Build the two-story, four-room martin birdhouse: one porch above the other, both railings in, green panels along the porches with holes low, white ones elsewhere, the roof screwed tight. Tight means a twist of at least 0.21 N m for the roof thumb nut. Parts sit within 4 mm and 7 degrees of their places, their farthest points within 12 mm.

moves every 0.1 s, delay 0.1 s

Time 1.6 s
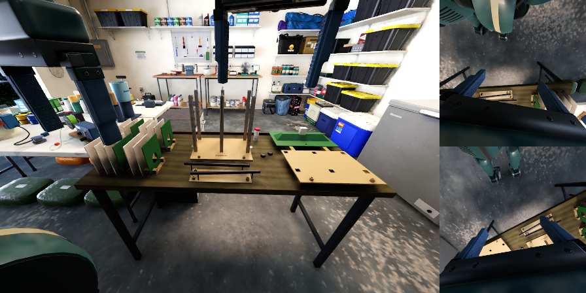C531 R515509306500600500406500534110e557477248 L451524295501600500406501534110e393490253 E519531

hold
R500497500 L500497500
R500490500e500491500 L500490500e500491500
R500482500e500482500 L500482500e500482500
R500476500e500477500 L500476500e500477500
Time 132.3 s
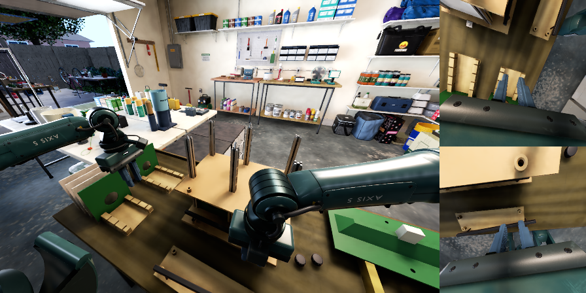C531 R518601288499600502597502475024e591530278 L427590341514599496471501404020e375545282 E519531

R494508495500481500500 L477502508499481498500
R494508495500481500500 L477502508500481498500
R494507495500481499500 L477502508500481497500
R494507494499481499500 L478501509500481497500
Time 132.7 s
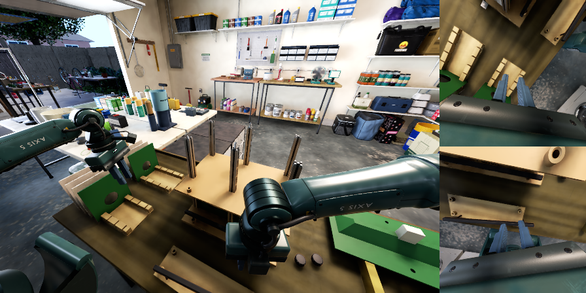C531 R515605286499600501600501503024e588532280 L417590344518598500499500400020e374548278 E519531

R494508494499481500500 L477501509500482498500
R495508495500481500500 L477501509500482498500
R495507495500481500500e494500503 L477501509501481497500
R494507495500481500500e493500503 L477501509501481497500
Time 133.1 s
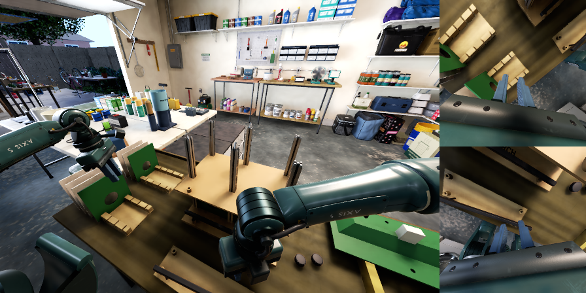C531 R513608284499600500595501530024e586534282 L407591348521598505526500403020e373551275 E519531

R494507495500481500500e493502503 L477501509501481497500
R494507494500481500500e492506504 L477501510501481498500
R494507494500481500500 L477501510502481498500
R494507494500481500500 L477502509502482498500e499505494
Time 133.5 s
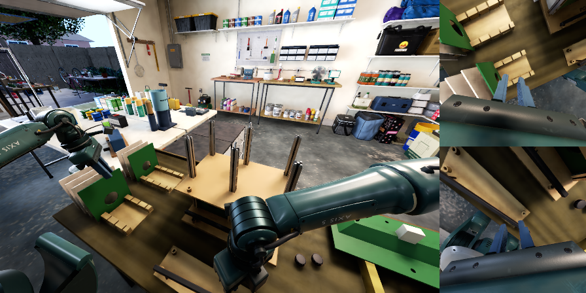C531 R510611282499600500583501556024e583536283 L398591352523596513551500414020e372553272 E519531

R494508495500481499500 L476502509502482498500e500509497
R495507495500481499500 L476501509502481498500e500507498
R495507495500481500500 L476501510502481498500
R494507494500481500500 L476501509502481498500
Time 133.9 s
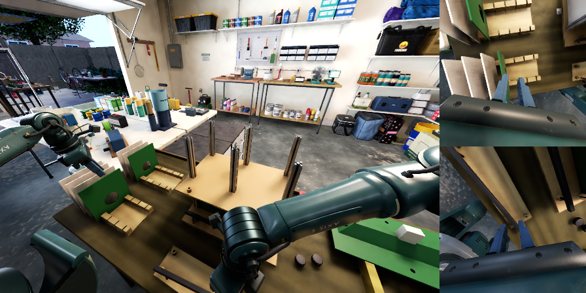C531 R508614279500600500564500576024e580537285 L388592356521595522573500431020e372555271 E519531

R494508494500481500500 L476501509502481498500
R494509495500481500500 L476503509502481499500
R495511496500482500500 L478505509502483499500
R496515497500487500500 L485511506502488499500
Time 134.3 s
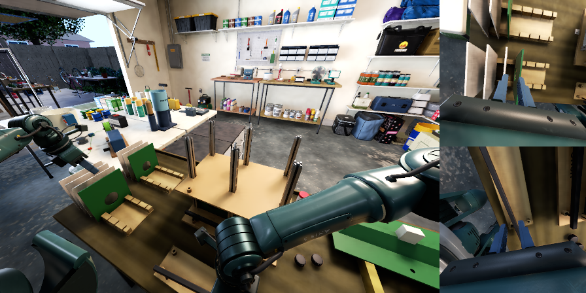C531 R506618277500600500541500591024e576540286 L378593360517594529588499453020e372555270 E519531

R498518497500492500500 L492516503
R499513499 L497512501
R500505500 L500504500
L501500500
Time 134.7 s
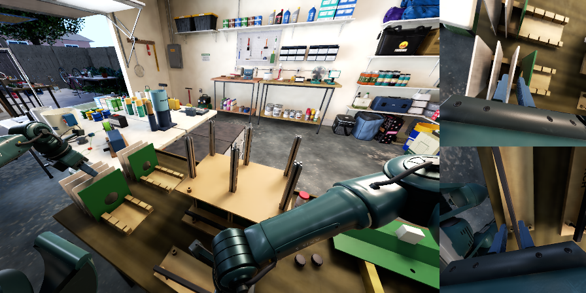C531 R505623277501600500534500594024e574543287 L376598361516594531590499457020e372555269 E519531

L500500500500499500500
L500500500
hold
L500501500500500500496
L500508500
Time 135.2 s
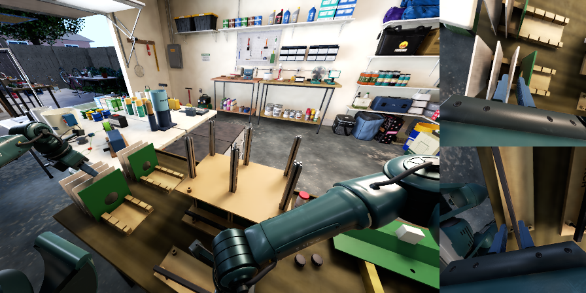C531 R505623277500600500535500594024e574543287 L376598361516594531591499458020e372556269 E519531

L500516500
L500519501500501501500
L500517501e501505499
L501509501501500500500e500504499
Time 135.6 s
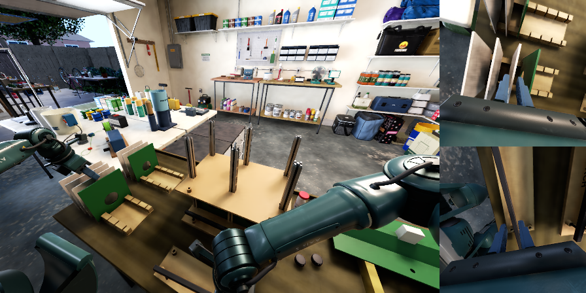C531 R505623277501600500535500594024e574543287 L376604361515594531590500457016e372556269 E519531

L500503500e500503498
hold
L500499500500500500484
hold
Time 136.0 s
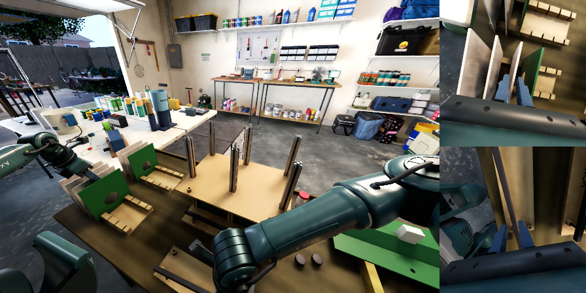C531 R505623277501600500535500594024e574543287 L376605361515594532591500458016e372557269 E519531

hold
L500500500
hold
hold
L500492500
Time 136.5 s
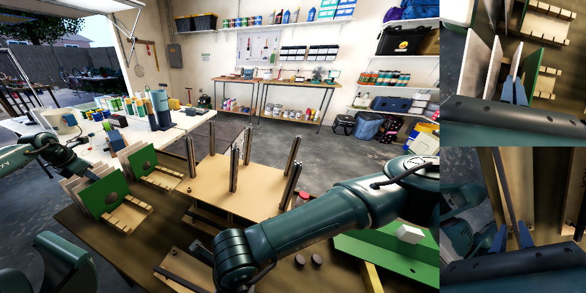C531 R505623277500600500535500594024e574543287 L376605361515594532591500458003e372557269 E519531

L500482500
L501469500
L502459500
L504450501
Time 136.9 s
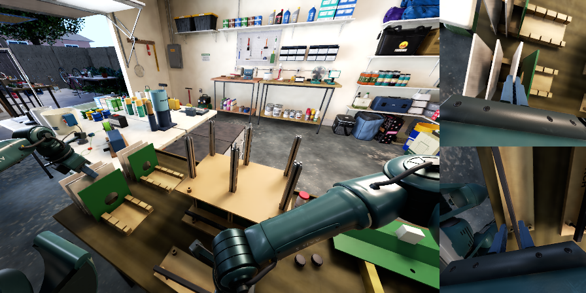C531 R505623277501600500535500594024e574543287 L376596361515594532591500458003e372555269 E519531

L506446501
L508444501
L511444502
L517446503
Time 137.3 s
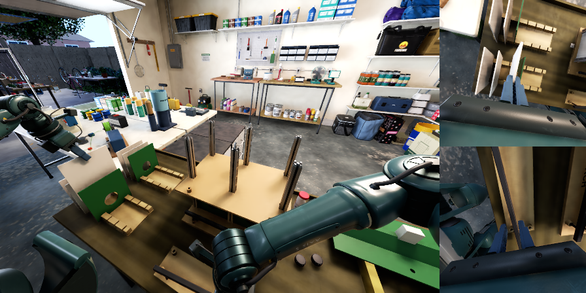C531 R505623277501600500535500594024e574543287 L379574361515594532591500458003e373549275 E519531

L525450504
L535458505
L543466506
L549472506
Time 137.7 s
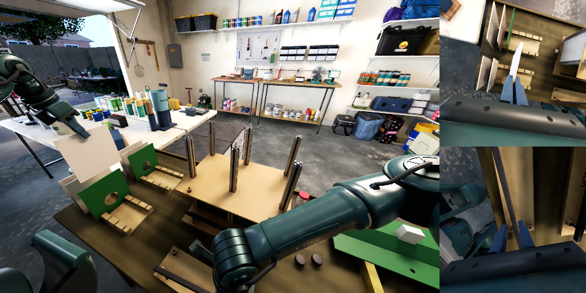C531 R505623277501600500535500594024e574543287 L391554363515594531591500458003e376541283 E519531

L551474507e511476516
L551475507e513474518
L550473507e516474519
L551476506e518475520
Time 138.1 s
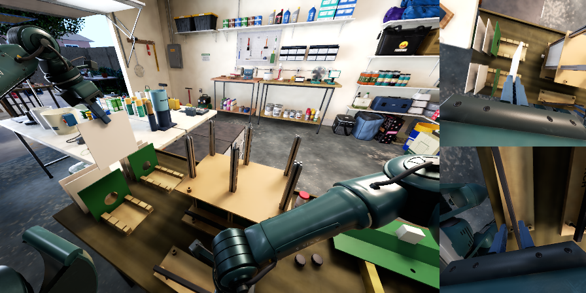C531 R505623277501600500535500594024e574543287 L412543365515594531591500457003e381531291 E519531

L551475507e521473520
L551475507e524472520
L551475507e527472519
L551474507
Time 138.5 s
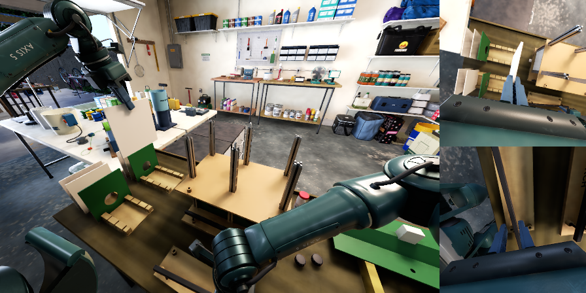C531 R505623277501600500535500594024e574543287 L433532368515594531590499457003e391519299 E519531

L551474507
L551475507
L551475507
L551476507
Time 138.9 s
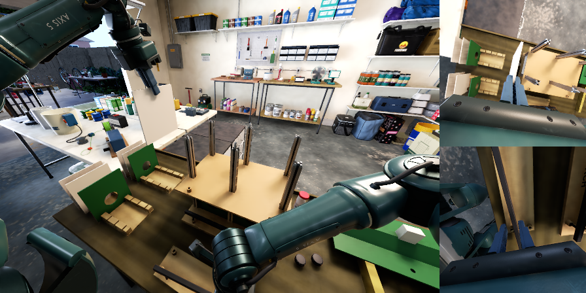C531 R505623277501600500535500594024e574543287 L455522371515594531590499457003e407508306 E519531

L551477507
L550483507
L547491506
L533502504
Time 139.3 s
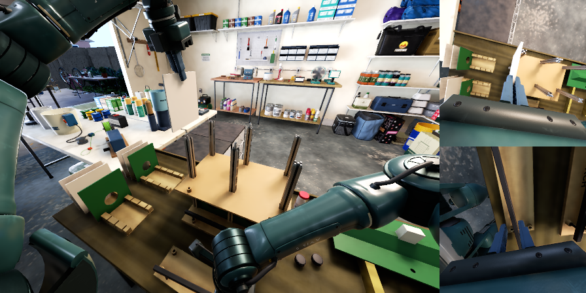C531 R505623277501600500535500594024e574543287 L476513373515594531590499457003e425501311 E519531

L518509502e508499502
L505509501
hold
hold
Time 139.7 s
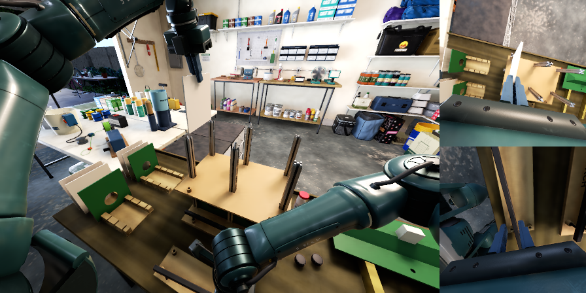C531 R505623277501600500535500594024e575543287 L484516374516594531590499457003e428501311 E519531

hold
L500502501
L500504501
L500507501
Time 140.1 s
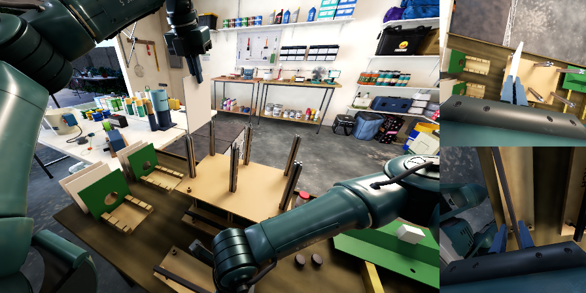C531 R505623277501600500535500594024e574543287 L484517374516594531590499457003e427502312 E519531

L500508501
L500510500
L500510500
L500507499
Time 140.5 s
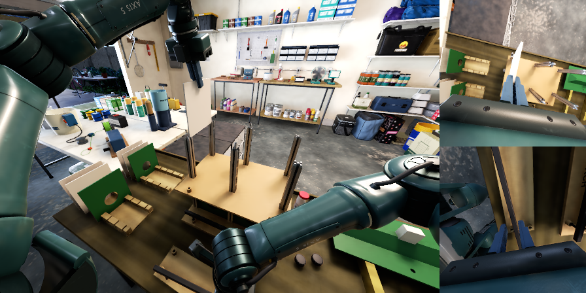C531 R505623277500600500535500594024e574543287 L484521374515594531590499457003e425503312 E519531

hold
hold
hold
L500512500
L500526500
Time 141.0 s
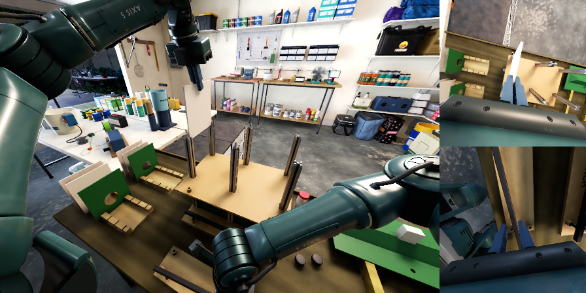C531 R505623277500600500535500594024e574543287 L484522374516594531590499457003e424504313 E519531

L500538501
L500541501499501500500
L500538499494501503500
L500533498488500506500
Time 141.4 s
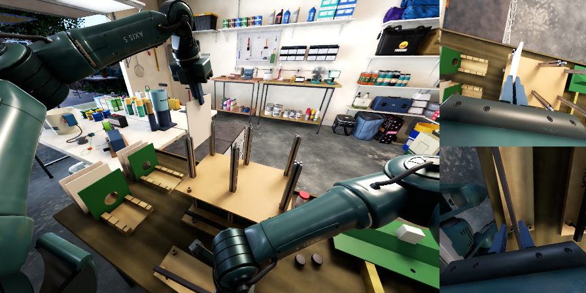C531 R505623277501600500535500594024e575543287 L484537375515594530590499457003e420511315 E519531

L499531497483499508500
L499532497480500509500
L499530497483500508500
L499528498487500506500
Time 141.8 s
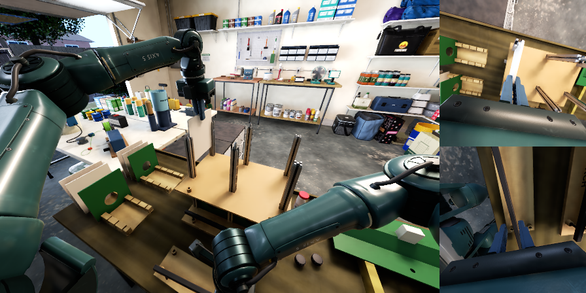C531 R505623277501600500535500594024e574543287 L483550374505599509590499457004e428514319 E519531

L499526499492500504500e510508506
L499524499495500502500e503506503
L500519499
L500513499
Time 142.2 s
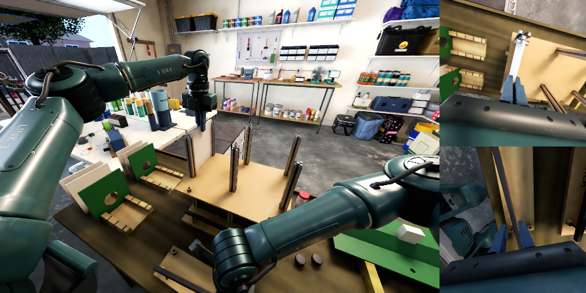C531 R505623277501600500535500594024e574543287 L483560374502600502590499457003e429517321 E519531

L500507499
L500507500
hold
hold
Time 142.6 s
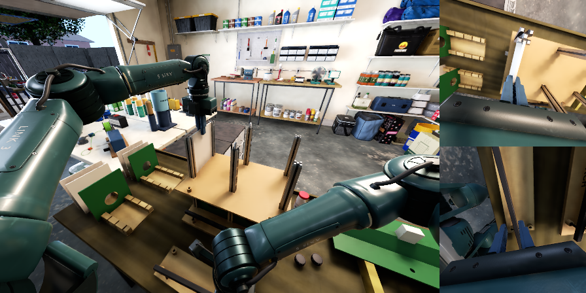C531 R505623277501600500535500594024e574543287 L483561374502600502590499457003e429517321 E519531

R500508502
R500515503500499500500
R500520502
R499521502
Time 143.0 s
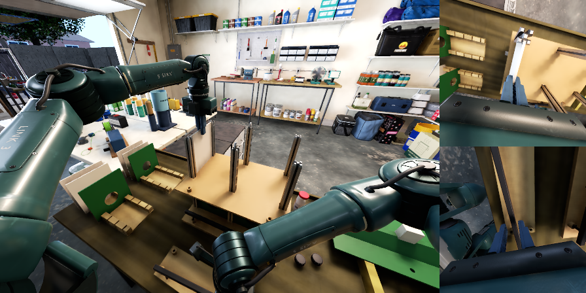C531 R505628277501600500534500594024e574546288 L483561374502600502590499457003e429517321 E519531

R500519501
R500515501
R500509501
hold
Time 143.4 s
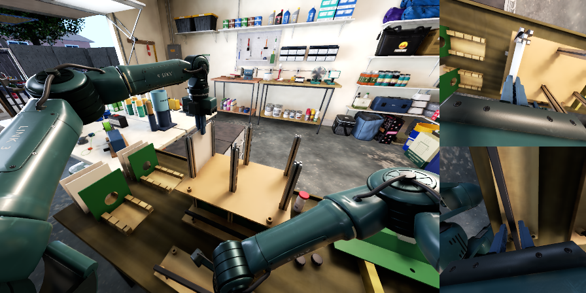C531 R505634277501600500534500594024e573550288 L483561374502600502590499457003e429517321 E519531

hold
R500500501500500500476
hold
hold
hold
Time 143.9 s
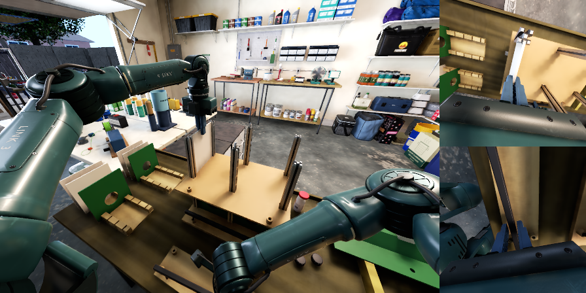C531 R505635277501600500534500594012e573550288 L483561374502600502590499457003e429517321 E519531

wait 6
R500500502
hold
R500500502
hold
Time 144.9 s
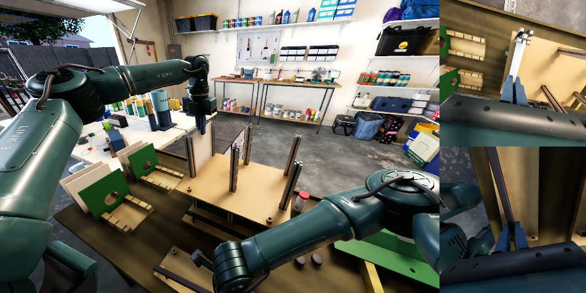C531 R505634278501600500534500594011e573550288 L483561374502600502590499457003e429517321 E519531

hold
R500495501
R500488501
R500479502e504484500
R501473504e505480499 Le502501501
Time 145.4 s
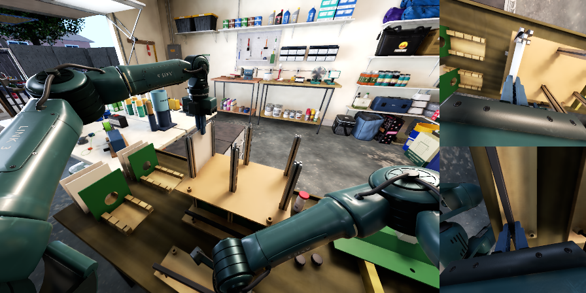C531 R505630278501600500534500594011e573547288 L483561374502600502590499457003e429517321 E519531

R503466512500501500500e509477497
R506460521500502500500e513476495
R509458528e515476493
R510460532499502500500e515477492
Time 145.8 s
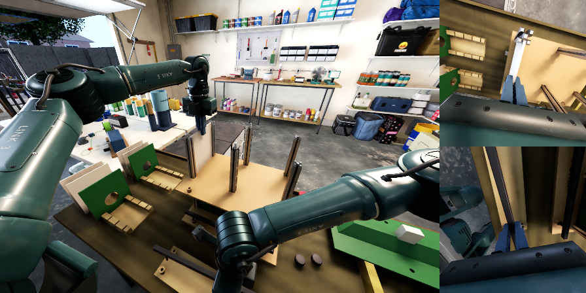C531 R507614285501600500536499593011e578537286 L483561374502600502590499457003e429517321 E519531

R509461533499502500500e513480492
R509460533500502500500e509482493
R510460533500502499500
R510460533500503499500
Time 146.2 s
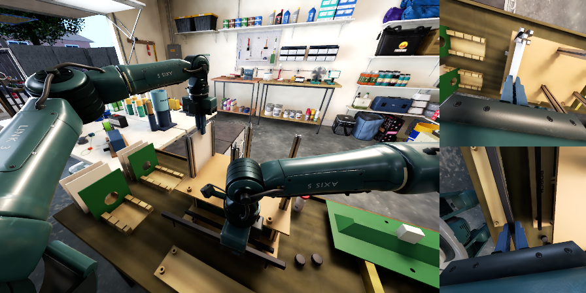C531 R511597299501600500538500592011e583529282 L483561374502600502590499457003e429517321 E519531

R510461533
R510464534500502500500
R509473533500502500500
R508485530500502500500
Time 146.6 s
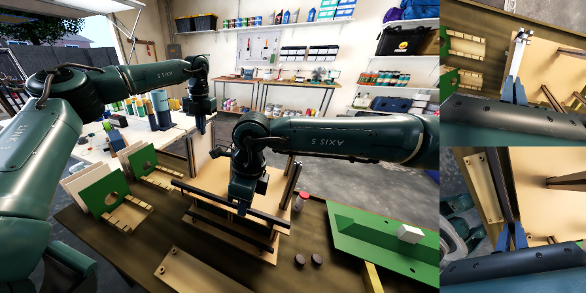C531 R516582312501600499542500591011e583524281 L483561374502600502590499457003e429517321 E519531

R506500520
R503510510
R501510504
R500505502
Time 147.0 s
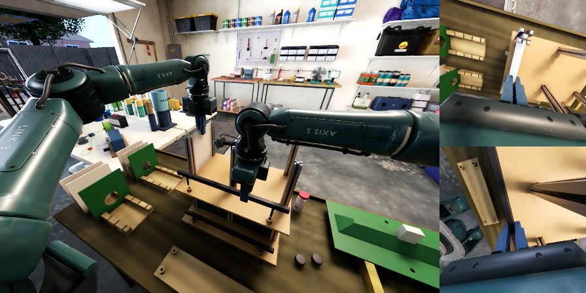C531 R517583317501600499542500591011e582525282 L483561374502600502590499457003e429517321 E519531

hold
hold
R499502501500501499500
R499505501499501498500
R500507501
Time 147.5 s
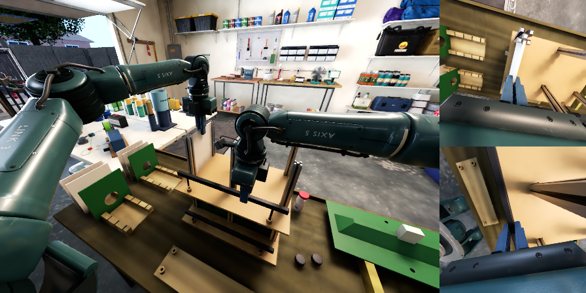C531 R517584317502600499543500590011e581525282 L483561374502600502590499457003e429517321 E519531

R500508501
R500510501
R500511501
R500508501
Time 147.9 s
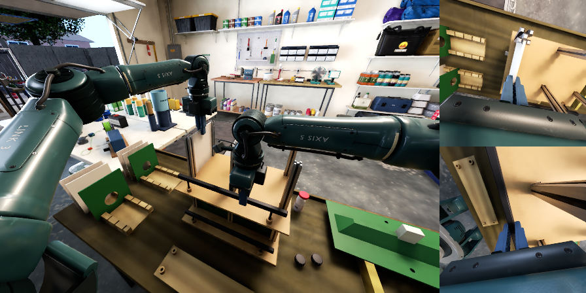C531 R517587317503600499543500590011e581527283 L483561374502600502590499457003e429517321 E519531

hold
hold
hold
R500504501 L500512500
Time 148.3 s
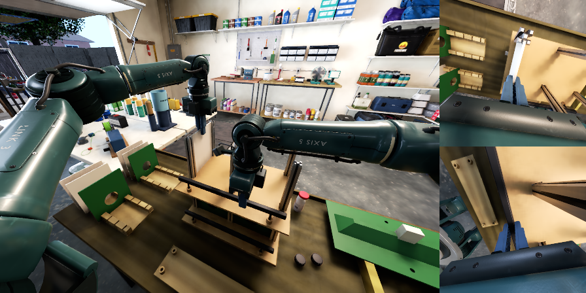C531 R517588317503600499543500590011e581527283 L483561374502600502590499457003e429517321 E519531

R500508501 L500515500
R500511501 L500516500
R500514502
hold
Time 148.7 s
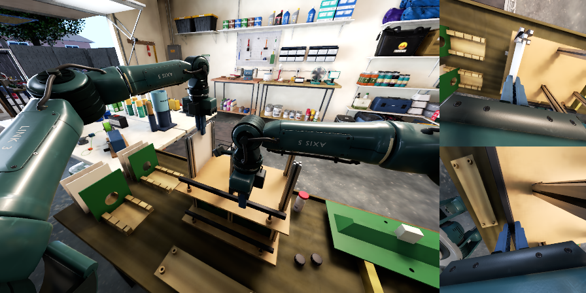C531 R517589318503600499543499590011e581528284 L483561374502600502590499457003e429517322 E519531

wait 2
R501507501 L500512501
R501502501500500500510 L500508501
R500500501 L500504501
R500499502 L500501501498500501511
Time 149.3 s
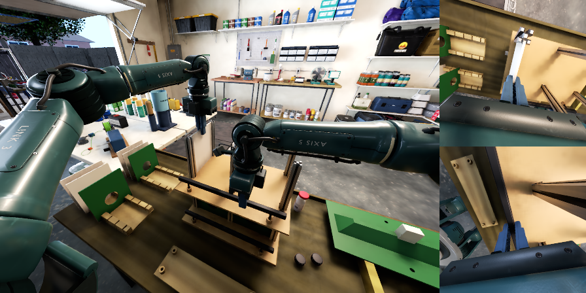C531 R517589317503600499543499590020e581528283 L483560374502600501590499457003e429517321 E519531

L500500501
L500500500
hold
hold
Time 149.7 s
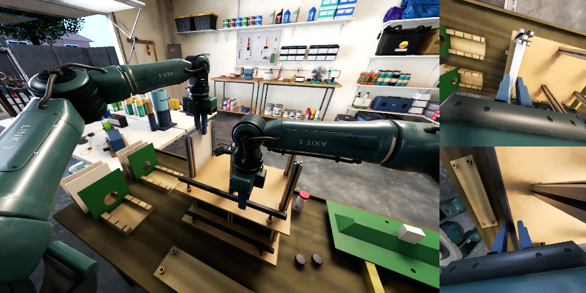C531 R517588317503600499543499590021e581527282 L483561373501600500590499457014e430517321 E519531

hold
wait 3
R500500499
hold
hold
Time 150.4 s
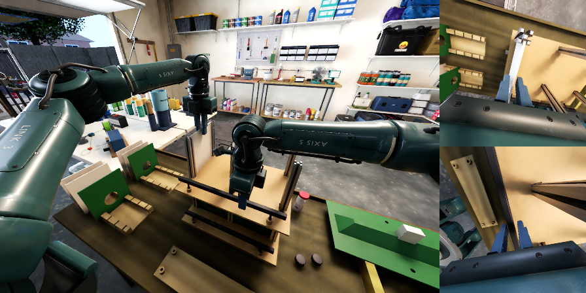C531 R517588317503600499543499590021e581527282 L483560374501600500590499457014e430517321 E519531

hold
R500488500 L499487500500500500506
R499477498 L497474500501500500500
R495475489 L486472499503500499500
